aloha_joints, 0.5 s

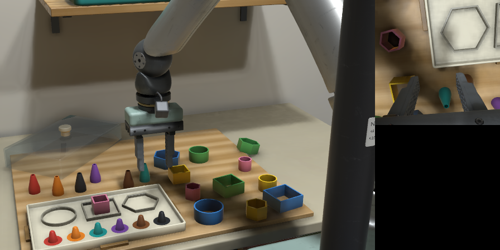R joints -23 29 5 109 -3 42 31, 469 222 74, -1 1 -100, 2 100 1, 50. Torso joints 515. Base. Camera -519 507 537, 88 -32 -35, -34 -94 0
[-0.407, 0.503, 0.083, 1.908, -0.047, 0.737, 0.537, 0.45, 0.515, 0.000, 0.000, 0.000]

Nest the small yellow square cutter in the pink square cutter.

[-0.284, 0.527, 0.065, 1.910, -0.047, 0.704, 0.406, 0.46, 0.515, 0.000, 0.000, 0.000]
